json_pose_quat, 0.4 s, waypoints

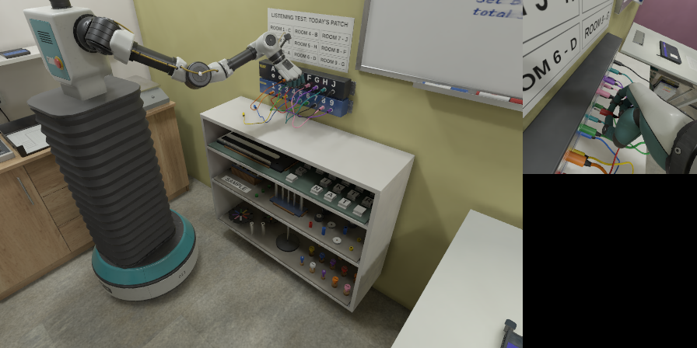R 543 -637 1035, 33 3 -94, -15 -99 -8, 0, tips 18 35 106, 19 56 108, 6 45 63, -10 43 56, -22 42 50. Base. Camera -637 -1296 1549, 66 48 -58, 57 -82 -3
{"arm": {"position": [0.543, -0.637, 1.035], "rotation": [0.027, -0.983, 0.080, -0.166], "gripper": 0.000, "thumb": [0.018, 0.035, 0.106], "index": [0.019, 0.056, 0.108], "middle": [0.006, 0.045, 0.063], "ring": [-0.010, 0.043, 0.056], "little": [-0.022, 0.042, 0.050]}, "base": [0.000, 0.000, 0.000]}

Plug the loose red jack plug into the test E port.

{"arm": {"position": [0.552, -0.639, 1.036], "rotation": [0.027, -0.983, 0.081, -0.162], "thumb": [0.019, 0.045, 0.101], "index": [0.021, 0.047, 0.103], "ring": [-0.010, 0.043, 0.055], "little": [-0.021, 0.041, 0.050]}}
